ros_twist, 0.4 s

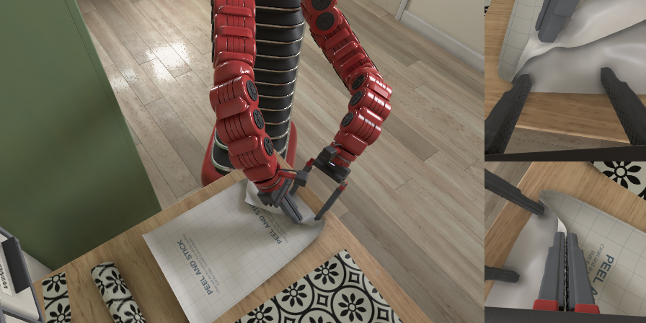R 660 211 840, 13 52 -85, 94 -32 -5, 2. L 607 230 815, 61 -41 -68, -56 -83 0, 80. Camera 1039 149 1595, -56 -11 -82, -19 98 0

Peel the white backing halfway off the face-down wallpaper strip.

right_twist: {linear: {x: 0.023, y: -0.012, z: -0.017}, angular: {x: 0.00, y: -0.02, z: -0.18}}
right_gripper: {position: 0.002}
left_twist: {linear: {x: 0.000, y: 0.000, z: 0.000}, angular: {x: 0.00, y: 0.00, z: 0.00}}
left_gripper: {position: 0.080}
